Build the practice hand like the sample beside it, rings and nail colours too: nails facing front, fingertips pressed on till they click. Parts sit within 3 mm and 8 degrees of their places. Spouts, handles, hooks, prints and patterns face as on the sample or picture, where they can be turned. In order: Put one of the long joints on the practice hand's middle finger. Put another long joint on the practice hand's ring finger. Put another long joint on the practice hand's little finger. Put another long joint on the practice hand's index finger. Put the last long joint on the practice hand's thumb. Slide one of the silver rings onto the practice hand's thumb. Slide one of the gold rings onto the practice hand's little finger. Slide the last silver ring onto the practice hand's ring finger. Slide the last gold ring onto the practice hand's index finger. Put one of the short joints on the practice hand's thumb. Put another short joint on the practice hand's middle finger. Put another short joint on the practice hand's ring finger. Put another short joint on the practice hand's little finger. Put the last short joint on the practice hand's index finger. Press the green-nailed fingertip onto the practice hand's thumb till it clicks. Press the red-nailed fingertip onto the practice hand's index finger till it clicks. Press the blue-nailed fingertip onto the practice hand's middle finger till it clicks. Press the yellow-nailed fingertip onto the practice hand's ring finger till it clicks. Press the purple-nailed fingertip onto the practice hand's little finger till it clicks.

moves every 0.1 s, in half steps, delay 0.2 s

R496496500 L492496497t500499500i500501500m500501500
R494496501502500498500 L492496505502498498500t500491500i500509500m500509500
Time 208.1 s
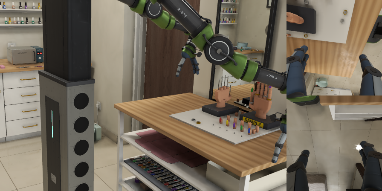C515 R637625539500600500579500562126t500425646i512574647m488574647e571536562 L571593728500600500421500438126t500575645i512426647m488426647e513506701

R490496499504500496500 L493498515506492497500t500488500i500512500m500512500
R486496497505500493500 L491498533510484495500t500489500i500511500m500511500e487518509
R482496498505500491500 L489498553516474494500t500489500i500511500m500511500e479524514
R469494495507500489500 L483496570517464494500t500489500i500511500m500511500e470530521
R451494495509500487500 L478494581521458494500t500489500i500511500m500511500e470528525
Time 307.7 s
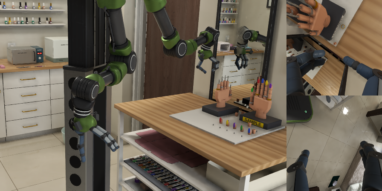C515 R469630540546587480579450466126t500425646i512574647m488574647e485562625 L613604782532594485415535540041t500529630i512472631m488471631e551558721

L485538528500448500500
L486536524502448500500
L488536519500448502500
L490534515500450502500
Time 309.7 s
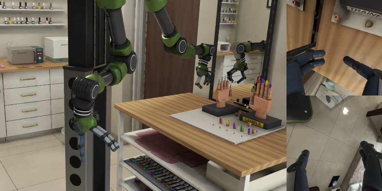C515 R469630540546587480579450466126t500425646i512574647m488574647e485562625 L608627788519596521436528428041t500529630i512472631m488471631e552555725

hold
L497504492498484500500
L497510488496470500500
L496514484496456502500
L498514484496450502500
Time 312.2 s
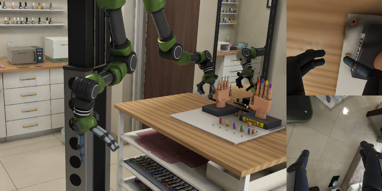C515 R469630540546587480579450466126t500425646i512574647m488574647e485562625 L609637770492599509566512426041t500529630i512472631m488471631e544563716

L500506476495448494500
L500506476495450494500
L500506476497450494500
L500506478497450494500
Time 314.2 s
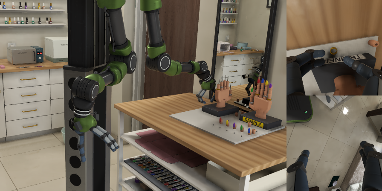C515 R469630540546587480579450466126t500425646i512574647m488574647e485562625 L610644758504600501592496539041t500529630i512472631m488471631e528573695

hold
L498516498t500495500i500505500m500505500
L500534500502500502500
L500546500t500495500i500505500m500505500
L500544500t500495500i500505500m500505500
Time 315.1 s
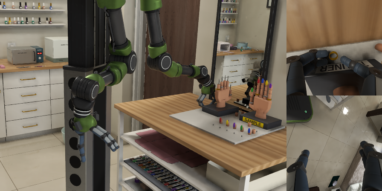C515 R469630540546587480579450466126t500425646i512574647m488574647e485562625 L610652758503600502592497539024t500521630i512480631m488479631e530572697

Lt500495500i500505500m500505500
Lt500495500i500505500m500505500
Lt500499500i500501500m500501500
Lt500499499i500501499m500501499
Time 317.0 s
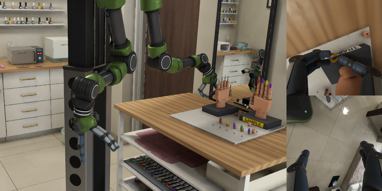C515 R469630540546587480579450466126t500425646i512574647m488574647e485562625 L610631758499600501600500509015t500517629i512485631m488484631e530572697

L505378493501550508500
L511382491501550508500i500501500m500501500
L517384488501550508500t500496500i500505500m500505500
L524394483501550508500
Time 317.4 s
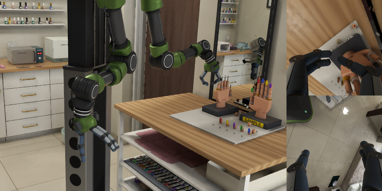C515 R469630540546587480579450466126t500425646i512574647m488574647e485562625 L611612757496600502598504482013t500515629i512486630m488485630e534570701

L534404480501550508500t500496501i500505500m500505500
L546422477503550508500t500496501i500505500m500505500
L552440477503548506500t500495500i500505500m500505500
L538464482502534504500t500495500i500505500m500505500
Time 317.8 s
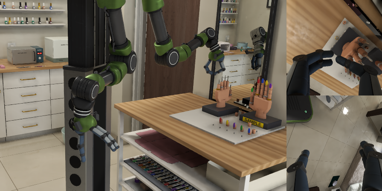C515 R469630540546587480579450466126t500425646i512574647m488574647e485562625 L617596755492600505588509453001t500510630i512492631m488492631e542567707

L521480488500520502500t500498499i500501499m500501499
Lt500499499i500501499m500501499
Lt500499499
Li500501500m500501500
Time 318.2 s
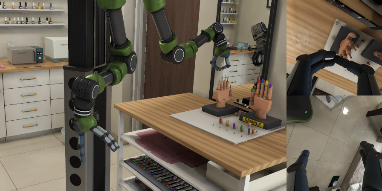C515 R469630540546587480580450466126t500425646i512574647m488574647e485562625 L621593753491599506582511443000t500507629i512495630m488495630e547564709

Lt500499500
L496488498500496500500t500505505i500495505m500495505
L490476501500488500500t500521513i500480512m500478513
L468462503498476502500t500535514i500461515m500461515
L441456508496466502500t500535511i500466510m500467510
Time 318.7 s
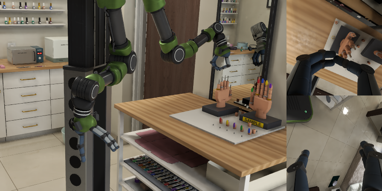C515 R469630540546587480579450466126t500425646i512574647m488574647e485562625 L621591753491599506583511444007t500513635i512489636m488488636e548564709

L417476511494458503500t500524505i500475505m500477504
L405508512494452503500i500489501m500489501
L413552511494448505500
L430586507494448505500
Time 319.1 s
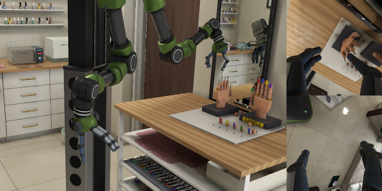C515 R469630540546587480579450466126t500425646i512574647m488574647e485562625 L611587754489599502592510462077t500547646i512454647m488454646e542566708

L454612503494448505500
L476626498494448505500
L491630495494448503500
L501628494496448500500
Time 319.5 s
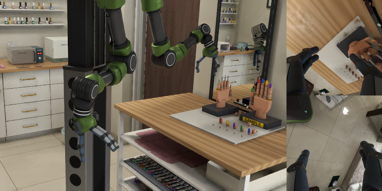C515 R469630540546587480579450466126t500425646i512574647m488574647e485562625 L602603755487599495599512489079t500549646i512453647m488452647e533571702

L507624493496448500500
L510618495496448498500
L508610495496448498500
L506600495496450498500
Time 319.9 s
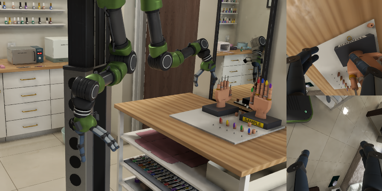C515 R469630540546587480579450466126t500425646i512574647m488574647e485562625 L603620754489599489598513514079t500549646i512453647m488452647e530572698

L504578498496458498500
L502556498498468498500
L500532498500480498500
L498516498
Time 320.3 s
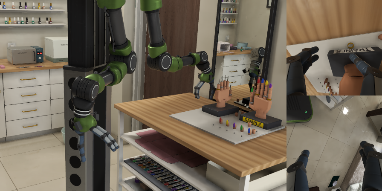C515 R469630540546587480579450466126t500425646i512574647m488574647e485562625 L604636754492598483592514538079t500549646i512453647m488452647e529572697

hold
hold
hold
hold
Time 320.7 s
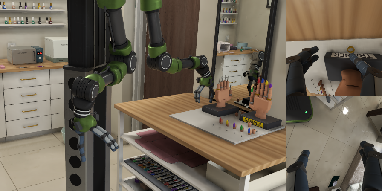C515 R469630540546587480579450466126t500425646i512574647m488574647e485562625 L604639754494598483589513544079t500549646i512453647m488452647e529572697

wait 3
L500512498
L500524498498500500500
L500534498
L500534498
L500528500
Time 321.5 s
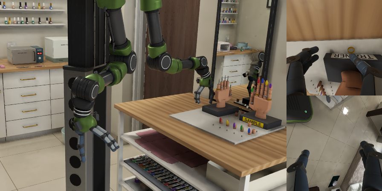C515 R469630540546587480579450466126t500425646i512574647m488574647e485562625 L604641754494598482589513544079t500549646i512453647m488452647e530572698

L498520500
L494510505
L487504509
L486500516
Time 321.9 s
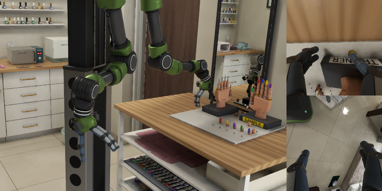C515 R469630540546587480579450466126t500425646i512574647m488574647e485562625 L605646754494598482589514544079t500549646i512453647m488452647e530572698

L484498516
L489496511
L492492505
L496482500
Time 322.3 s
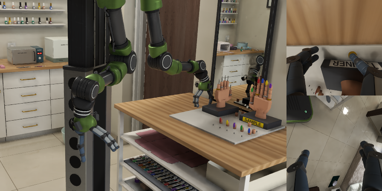C515 R469630540546587480579450466126t500425646i512574647m488574647e485562625 L603646756494598482589513544079t500549646i512453647m488452647e530572699

L498474498
L498466498
L498466498
L498474498
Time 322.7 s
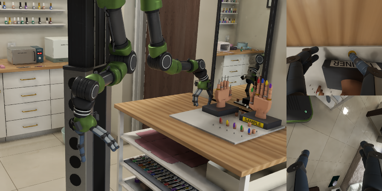C515 R469630540546587480579450466126t500425646i512574647m488574647e485562625 L602644756494598482589513544079t500549646i512453647m488452647e530572699

hold
hold
hold
hold
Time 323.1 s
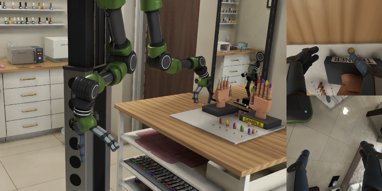C515 R469630540546587480579450466126t500425646i512574647m488574647e485562625 L602640756494598482589513544079t500549646i512453647m488452647e529572698

L511488505506502495500t500493495i500508493m500508494
L525482511511504493500t500489489i500512488m500512489
L550490521521506488500t500487485i500514485m500514485
L565508523527508485500t500488488i500511490m500511489
L558526520529508485500t500493498i500504499m500504499
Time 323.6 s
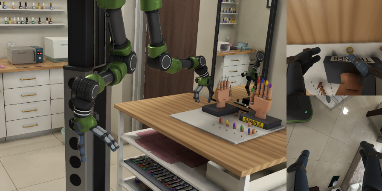C515 R469630540546587480579450466126t500425646i512574647m488574647e485562625 L605639758496599485590510543060t500540639i512463638m488463639e530572698

L539534512525506487500t500498498i500501499m500501499
L519526506t500496498i500505498m500502499
Lt500486492i500513494m500511495
L500502500504502498500t500500499i500501499m500500499
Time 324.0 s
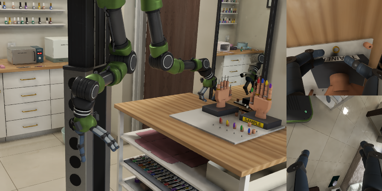C515 R469630540546587480579450466126t500425646i512574647m488574647e485562625 L613643761502600499592498540044t500531631i512470632m488469633e532571698

Lt500503501m500499500
Li500494502
hold
hold
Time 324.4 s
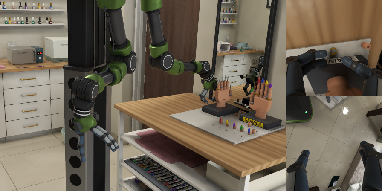C515 R469630540546587480579450466126t500425646i512574647m488574647e485562625 L614644761504600502592496539038t500528629i512474630m488472631e532571698

L498516498t500496500i500504500m500504500
L498532498t500495500i500505500m500505500
L498544498t500495500i500505500m500505500
L498544498t500495500i500505500m500505500
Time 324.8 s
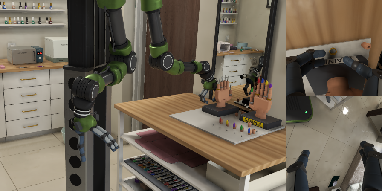C515 R469630540546587480579450466126t500425646i512574647m488574647e485562625 L614647761504600501592496539033t500525629i512476631m488475631e532571699

L498534498t500495500i500505500m500505500
L498522498t500495500i500505500m500505500
L498510498t500495500i500505500m500505500
Lt500495500i500505500m500505500
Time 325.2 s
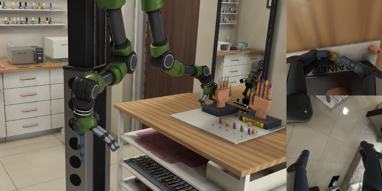C515 R469630540546587480579450466126t500425646i512574647m488574647e485562625 L614652761504600501592496539023t500520629i512480631m488480631e533571700

Lt500495500i500505500m500505500
L498500498t500495500i500505500m500505500
Lt500499500i500501500m500501500
Lt500499499i500501499m500501499
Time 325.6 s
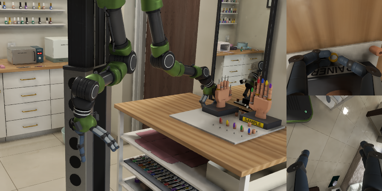C515 R469630540546587480579450466126t500425646i512574647m488574647e485562625 L614653761504600502592496539015t500517630i512484631m488485631e534571700

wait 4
L498494498
L498488498
L498478498
L498470498
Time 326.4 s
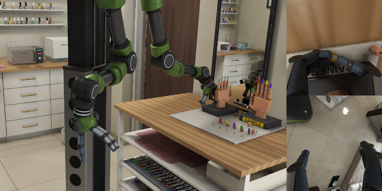C515 R469630540546587480579450466126t500425646i512574647m488574647e485562625 L614652761504600502592496539015t500517629i512484631m488485631e533571700

L498466498
L498464498
L498472500
hold
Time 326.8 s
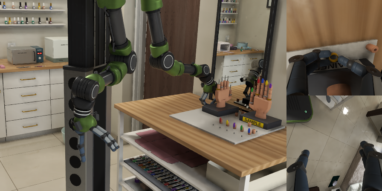C515 R469630540546587480579450466126t500425646i512574647m488574647e485562625 L614648761504600502592496539015t500517629i512484631m488485631e532571699

hold
hold
hold
L498482498
L498466498500502500500
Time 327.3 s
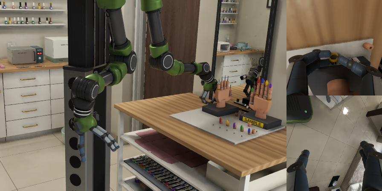C515 R469630540546587480579450466126t500425646i512574647m488574647e485562625 L614646761504600502592496539015t500517629i512484631m488485631e532571698

L498444498498514502500
L498430498498526504500
L498414500497538506500
L500404500497544508500
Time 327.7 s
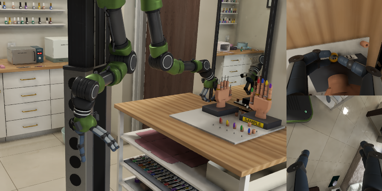C515 R469630540546587480579450466126t500425646i512574647m488574647e485562625 L614638761502600501595497532015t500517629i512484631m488485631e532572698

L502396498499548508500
L502392496499548508500
L503390494499548508500
L505392493499548508500
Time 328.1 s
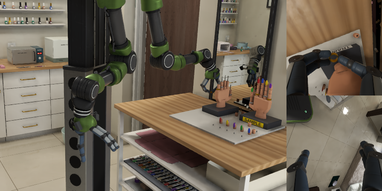C515 R469630540546587480579450466126t500425646i512574647m488574647e485562625 L614624761499600500599501510015t500517629i512484631m488485631e534571701

L509396491499548508500
L513404489501548508500
L517410486501548508500
L520418484501548508500
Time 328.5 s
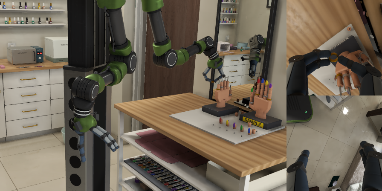C515 R469630540546587480579450466126t500425646i512574647m488574647e485562625 L616608760494600501599506484015t500517629i512484631m488485631e539568705

L526428479501548506500
L530440479503548506500
L534452476503548506500
L535464472503548506500
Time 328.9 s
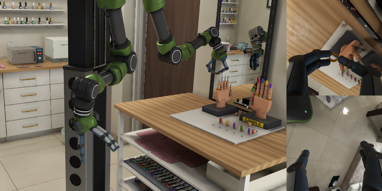C515 R469630540546587480579450466126t500425646i512574647m488574647e485562625 L620597758491600504591509459015t500517629i512484631m488485631e545565709

L539478472503548506500
L541490470503548506500
L543502469505548506500
L543512469504548504500
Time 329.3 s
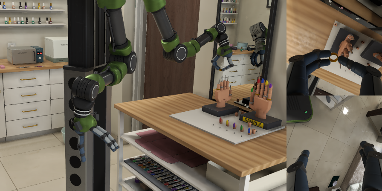C515 R469630540546587480579450466126t500425646i512574647m488574647e485562625 L626593754490599508577513437015t500517629i512484631m488485631e552561711

L537518472504548504500
L532520475504544502500
L520516482502536502500
L513510489502526500500
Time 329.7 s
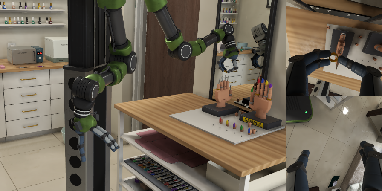C515 R469630540546587480579450466126t500425646i512574647m488574647e485562625 L633595749490599513558517420015t500517629i512484631m488485631e558559711

L504504496502516500500
hold
hold
hold
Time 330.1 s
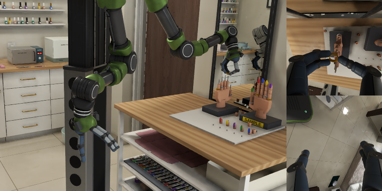C515 R469630540546587480579450466126t500425646i512574647m488574647e485562625 L635597748491598516548518414015t500517629i512484631m488485631e559558710

hold
L500518496
L501536492
L499548492
L499546494
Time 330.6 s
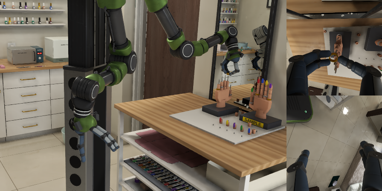C515 R469630540546587480579450466126t500425646i512574647m488574647e485562625 L635599748491598516548518414015t500517629i512484631m488485631e559558710

L498536496
L498524498
L498514498
L496506500
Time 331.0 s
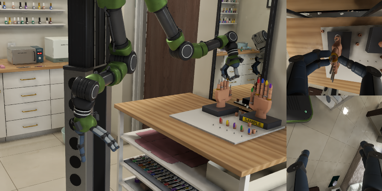C515 R469630540546587480579450466126t500425646i512574647m488574647e485562625 L635606747491598516548518414015t500517629i512484631m488485631e558559709

L496502502
L494500505
L494500505
L494502503
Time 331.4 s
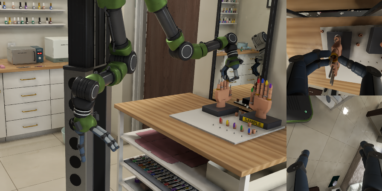C515 R469630540546587480579450466126t500425646i512574647m488574647e485562625 L635607748491598516548518414015t500517629i512484631m488485631e558559709

L496504500496500498500
L498508498491500495500
L498514498487500493500
L498520498485500491500
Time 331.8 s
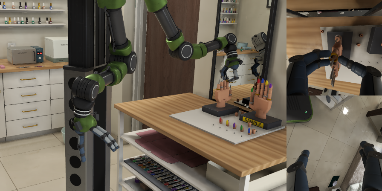C515 R469630540546587480579450466126t500425646i512574647m488574647e485562625 L635608748492599514548516414015t500517629i512484631m488485631e558559710

L496526498483500492500
L496530500485500491500
L498528500487500493500
L498524500
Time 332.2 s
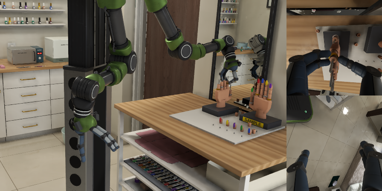C515 R469630540546587480579450466126t500425646i512574647m488574647e485562625 L635612748496600506548507413015t500517629i512484631m488485631e557559712

L498514498496500496500
L498508498
hold
hold
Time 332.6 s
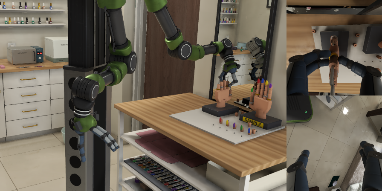C515 R469630540546587480579450466126t500425646i512574647m488574647e485562625 L635615748499600502549503413015t500517629i512484631m488485631e556559712

hold
Lt500499500m500501500
Lt500500501i500501500m500500501
Lt500502500i500498500m500498500
